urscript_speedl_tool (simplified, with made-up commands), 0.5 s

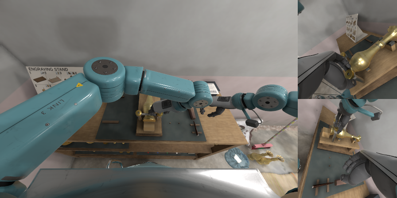R 291 439 252, 0 100 0, -76 0 65, 16, tips 16 31 124, 24 62 125, 7 62 125. L 55 434 252, 0 99 17, 100 -1 4, 38, tips 15 -20 124, 24 -73 125, 7 -74 126. Base. Head 0 52. Camera 641, 0 79 61, 100 0 0

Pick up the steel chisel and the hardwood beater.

right: speedl(in_tool([0.000, 0.000, 0.000, 0.00, 0.00, 0.00]), a=5)
right: rq_move(212)
right: set_thumb([0.000, 0.000, 0.000])
right: set_index([0.000, 0.000, 0.000])
right: set_middle([0.000, 0.000, 0.000])
left: speedl(in_tool([0.002, -0.005, -0.049, 0.02, -0.04, -0.16]), a=5)
left: rq_move(153)
left: set_thumb([0.000, 0.000, 0.000])
left: set_index([0.000, 0.003, 0.000])
left: set_middle([0.000, 0.000, 0.000])
set_base([0.000, 0.000, 0.000])
set_head([0.00, 0.00])
